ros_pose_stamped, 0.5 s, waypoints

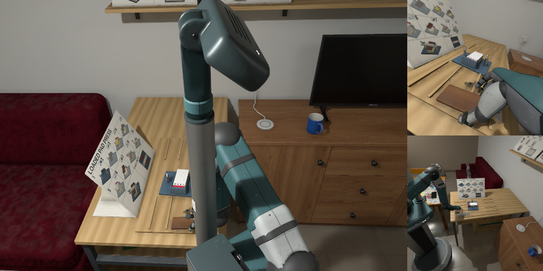R 46 491 50, -38 25 -89, 55 83 0, 49, tips 15 3 125, 15 90 125, 6 44 74. Base. Camera -266 -221 1099, 37 69 -63, 86 -50 -4
pose: {position: {x: 0.0456, y: 0.4913, z: 0.0497}, orientation: {x: -0.281, y: -0.930, z: -0.068, w: 0.226}}
gripper: {position: 0.0489}
thumb: {thumb_x: 0.0154, thumb_y: 0.0032, thumb_z: 0.1247}
index: {index_x: 0.0149, index_y: 0.0904, index_z: 0.1254}
middle: {middle_x: 0.0063, middle_y: 0.0437, middle_z: 0.0740}
base: {forward: 0.0000, left: 0.0000, turn_left: 0.000}

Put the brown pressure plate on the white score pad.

pose: {position: {x: 0.0456, y: 0.4918, z: 0.0299}, orientation: {x: -0.282, y: -0.930, z: -0.069, w: 0.225}}
gripper: {position: 0.0487}
thumb: {thumb_x: 0.0154, thumb_y: 0.0030, thumb_z: 0.1247}
index: {index_x: 0.0157, index_y: 0.0901, index_z: 0.1254}
middle: {middle_x: 0.0063, middle_y: 0.0438, middle_z: 0.0735}
